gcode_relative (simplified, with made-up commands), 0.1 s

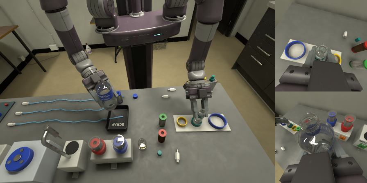R 441 -230 176, 72 41 -56, 49 -87 0, 62. L 550 154 82, 74 -9 -66, -11 -99 0, 33. Base. Camera 793 -141 596, -66 7 -75, 19 98 -7

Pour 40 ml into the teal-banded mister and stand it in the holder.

T1 G91 G1 X-0.4 Y0.1 Z-0.1 A0.0 B0.0 C0.0 S53.0
T2 G91 G1 X-0.1 Y-0.1 Z-1.6 A0.2 B0.0 C0.0 S0.0
